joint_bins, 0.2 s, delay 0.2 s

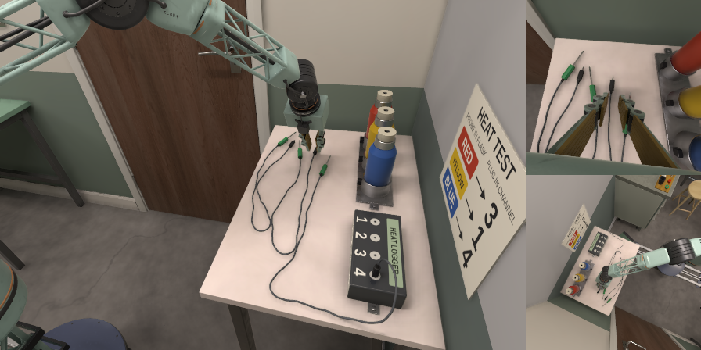R joints -39 68 62 31 34 113, 840 778 80, 8 43 -90, 99 -13 2, 27. Torso joints 257. Camera 945 -158 731, -24 73 -64, 96 26 -7

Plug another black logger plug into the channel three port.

128 128 127 128 128 128 38 128
